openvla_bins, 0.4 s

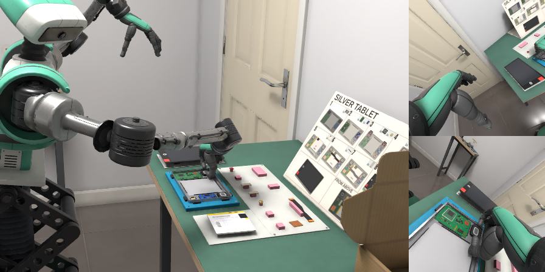R 7 113 1577, -6 87 49, -30 -48 82, 15, tips 17 25 106, 17 67 108, 6 44 64, -10 41 58, -22 41 52. L -212 -275 1744, -4 94 33, -96 7 -29, 96, tips 15 12 123, 21 -106 124, 4 -106 125, -13 -107 122, -28 -104 102. Base. Camera 1494, 3 -94 -33

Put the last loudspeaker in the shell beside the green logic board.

128 120 125 128 128 128 37 128 132 128 129 125 127 128 128 136 128 127 135 129 126 134 128 128 128 128 128 128 255 128 128 128 128 128 128 128 128 128 128 128 128 128 128 128 128 128 128
